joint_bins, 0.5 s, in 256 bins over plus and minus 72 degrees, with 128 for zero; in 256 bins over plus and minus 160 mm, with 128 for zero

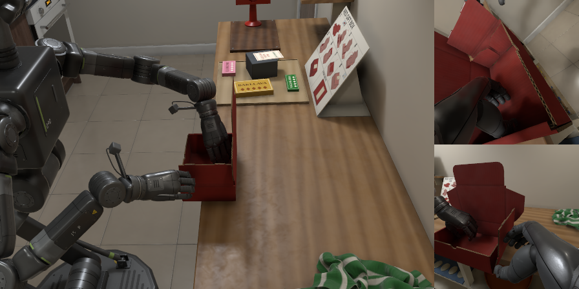R joints 7 47 -11 131 46 -50 51, 427 -161 964, 22 65 -73, 97 -4 26, 49, tips 15 15 125, 21 79 125, 4 79 126, -12 80 122, -27 81 109. L joints 65 28 -67 84 76 -63 -41, 533 57 880, 21 9 -97, -11 99 6, 39, tips 15 -19 124, 21 -73 125, 3 -73 126, -12 -74 122, -28 -76 109. Torso joints 301. Base. Camera 581 -1081 1746, -3 81 -58, 100 0 -5

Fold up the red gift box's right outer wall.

171 130 103 110 160 106 95 131 128 128 128 128 128 128 128 128 128 128 128 128 128 128 128 128 128 128 128 128 128 128 146 128 128 128 127 129 128 128 128 128 128 128 128 128 128 128 128 128 128 128
